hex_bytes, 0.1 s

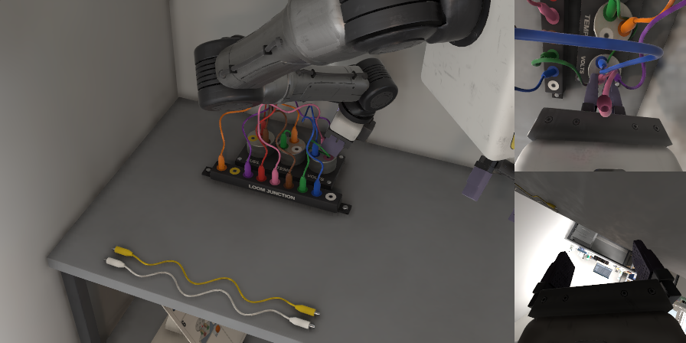R 398 844 863, -48 71 -52, 85 52 -7, 94. L 145 907 1099, -35 93 14, 37 0 93, 11. Base. Camera 1827, 0 66 75, 100 0 0

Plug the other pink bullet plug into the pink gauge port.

8008008008008008000007F57FE81D800800800FFF800800800
